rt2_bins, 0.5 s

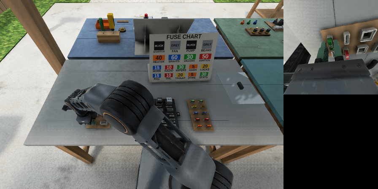R 282 484 52, 0 1 -100, 99 14 1, 19. Base. Head 8 54. Camera 13 177 703, 58 8 -81, 14 -99 0

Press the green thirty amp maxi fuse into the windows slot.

0 128 128 119 128 128 128 205 128 128 128 128 128
